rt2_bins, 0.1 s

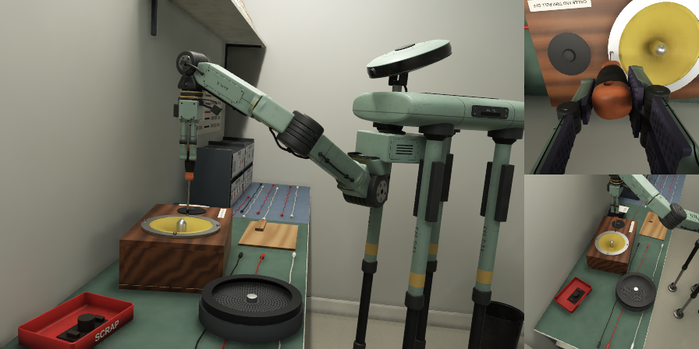R 767 -33 317, -1 0 -100, 31 95 0, 31. Base. Camera 882 1230 462, -25 -96 -15, -97 24 7

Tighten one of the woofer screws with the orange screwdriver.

0 128 128 128 128 128 128 255 128 128 128
